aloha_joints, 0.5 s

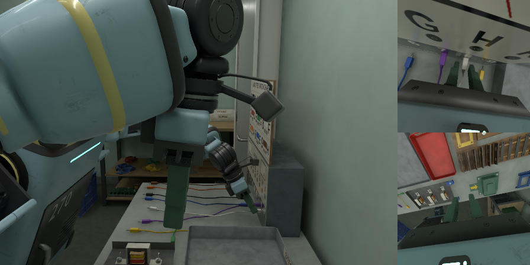R joints 150 61 -97 102 -60 115 -132, 398 -347 354, -12 1 -99, -1 -100 -1, 25. L joints 117 52 -111 104 60 -55 65, 592 285 62, 51 -1 -86, 1 -100 2, 22. Torso joints 442. Base. Camera 433 -666 508, -3 98 -19, 100 3 0
[2.039, 0.909, -1.932, 1.813, 1.039, -0.967, 1.142, 0.20, 2.626, 1.064, -1.696, 1.787, -1.047, 2.014, -2.310, 0.23, 0.442, 0.000, 0.000, 0.000]

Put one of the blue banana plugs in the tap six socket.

[2.114, 0.994, -1.955, 1.927, 1.061, -1.005, 1.133, 0.22, 2.628, 1.063, -1.695, 1.787, -1.045, 2.016, -2.308, 0.23, 0.441, 0.000, 0.000, 0.000]
